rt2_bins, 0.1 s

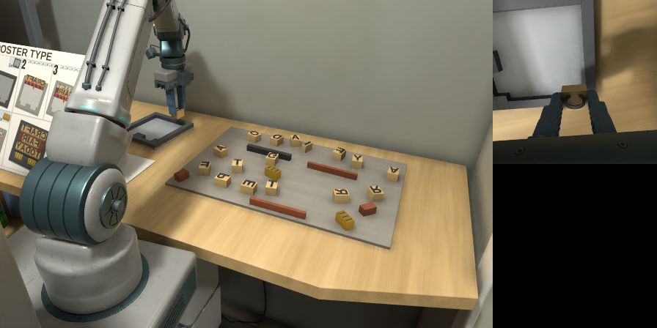R 642 128 70, 0 -1 -100, 96 -26 0, 29. Base. Camera -306 -354 503, 83 24 -51, 28 -96 2

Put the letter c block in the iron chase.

0 127 128 126 128 128 128 197 128 128 128
